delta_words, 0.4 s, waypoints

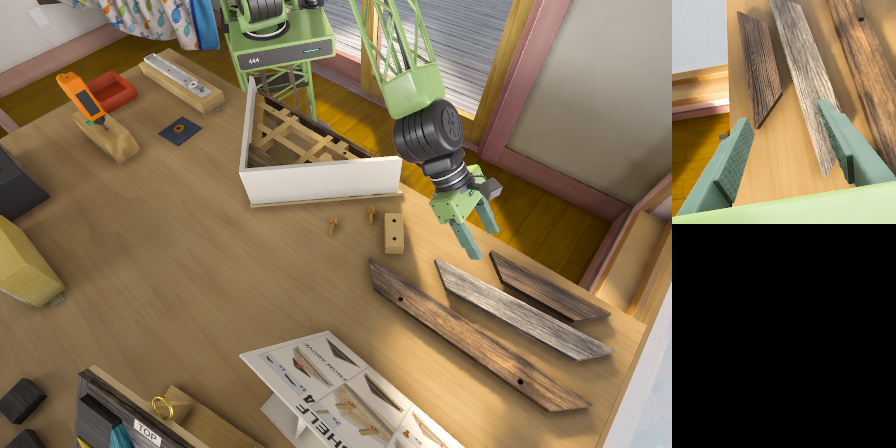R 253 608 360, 49 73 -47, -62 -8 -78, 66. Base. Camera 703, -4 83 56, 100 5 0

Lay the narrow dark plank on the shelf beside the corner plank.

R right 119 down 27 near 61 tipaway 3 ccw 1 tipright 5 B500500500
